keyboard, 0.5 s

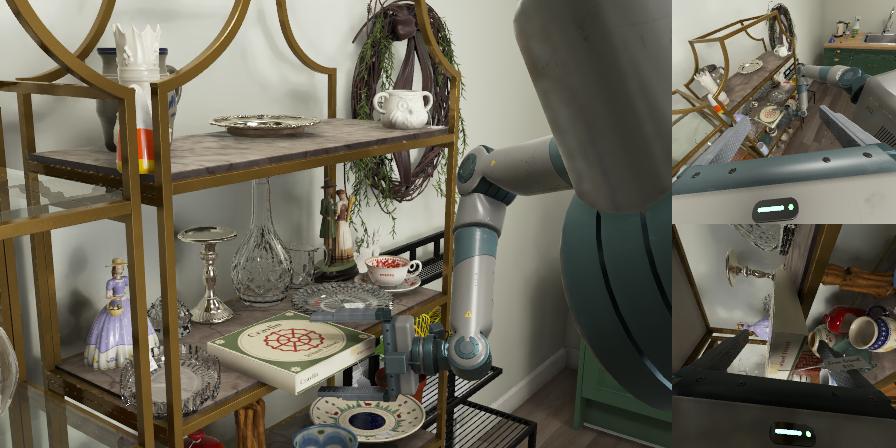R -22 534 1236, -96 11 25, 11 99 -3, 128. L 102 -85 668, 1 48 88, 100 5 -4, 128. Camera 541, 0 23 97, 100 -1 0

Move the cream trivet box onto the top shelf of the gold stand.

R> d6 r6 w1 i1 q2 j3
